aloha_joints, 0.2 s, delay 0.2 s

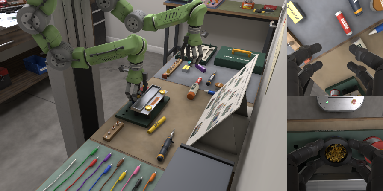R joints -34 -41 52 93 133 130 76, 300 -52 905, 1 0 -100, -2 100 0, 39, tips 19 -25 146, 18 29 146, -18 29 146, -18 -26 146. L joints 9 -28 73 68 120 148 -102, 438 251 996, 0 0 -100, 84 -54 0, 47, tips 18 31 147, 18 -32 147, -18 -32 147, -18 32 146. Torso joints 817. Base. Camera 792 -871 1551, -40 73 -56, 87 49 1
[0.150, -0.490, 1.281, 1.179, 2.087, 2.590, -1.775, 0.38, 0.018, 0.031, 0.147, 0.018, -0.032, 0.147, -0.018, -0.032, 0.147, -0.018, 0.032, 0.146, -0.588, -0.722, 0.915, 1.619, 2.319, 2.269, 1.320, 0.31, 0.019, -0.025, 0.146, 0.018, 0.029, 0.146, -0.018, 0.029, 0.146, -0.018, -0.026, 0.146, 0.817, 0.000, 0.000, 0.000]

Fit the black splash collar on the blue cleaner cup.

[0.150, -0.489, 1.281, 1.178, 2.087, 2.590, -1.775, 0.38, 0.018, 0.032, 0.147, 0.018, -0.032, 0.147, -0.018, -0.032, 0.146, -0.018, 0.032, 0.146, -0.586, -0.710, 0.892, 1.614, 2.337, 2.241, 1.336, 0.18, 0.018, 0.012, 0.127, 0.019, -0.023, 0.115, -0.017, -0.023, 0.115, -0.017, 0.024, 0.115, 0.817, 0.000, 0.000, 0.000]
